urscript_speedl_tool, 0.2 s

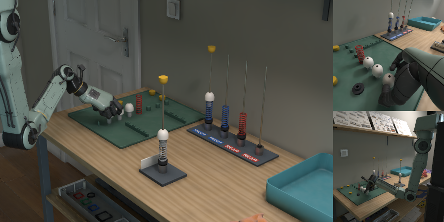R -230 899 2019, 21 87 45, 91 0 -42, 29, tips 22 23 128, 22 89 131, 8 53 89, -13 48 80. Base. Camera 947, 0 40 92, 100 -1 0

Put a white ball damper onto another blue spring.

speedl(in_tool([-0.023, 0.000, 0.041, 0.00, 0.00, 0.00]), a=5)
rq_move(191)
set_thumb([0.000, 0.000, 0.000])
set_index([0.000, 0.000, 0.000])
set_middle([0.000, 0.000, 0.000])
set_ring([0.000, 0.000, 0.000])
set_base([0.000, 0.000, 0.00])
